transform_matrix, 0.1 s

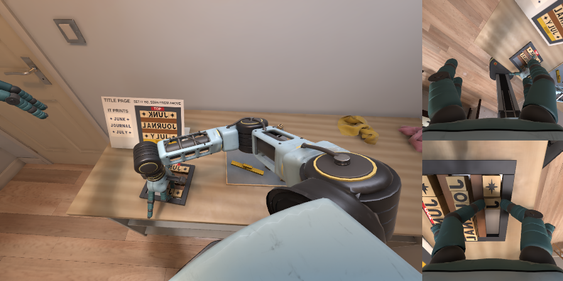R 398 -41 38, 0 0 -100, -71 71 0, 22, tips 19 -19 131, 19 19 131, -19 94 113, -19 -94 114. L 564 170 381, 0 0 -100, 0 -100 0, 112, tips 19 66 131, 19 -66 131, -19 -66 131, -19 66 131. Base. Head -36 50. Camera 117 -45 601, 52 -38 -77, -59 -81 0
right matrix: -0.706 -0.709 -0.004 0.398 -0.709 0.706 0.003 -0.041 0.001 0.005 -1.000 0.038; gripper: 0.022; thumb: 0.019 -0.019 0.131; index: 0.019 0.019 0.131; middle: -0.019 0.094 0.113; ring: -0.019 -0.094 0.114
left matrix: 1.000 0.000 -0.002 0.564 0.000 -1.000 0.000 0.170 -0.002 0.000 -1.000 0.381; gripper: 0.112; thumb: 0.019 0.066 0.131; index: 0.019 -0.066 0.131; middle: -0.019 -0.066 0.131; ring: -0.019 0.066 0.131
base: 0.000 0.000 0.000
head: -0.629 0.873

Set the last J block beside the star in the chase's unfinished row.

right matrix: -0.706 -0.708 -0.002 0.396 -0.708 0.706 0.003 -0.043 -0.001 0.004 -1.000 0.036; gripper: 0.007; thumb: 0.019 -0.013 0.129; index: 0.019 0.011 0.129; ring: -0.019 -0.094 0.113
left matrix: 1.000 0.000 -0.001 0.564 0.000 -1.000 0.000 0.170 -0.001 0.000 -1.000 0.381
base: 0.000 0.000 0.001
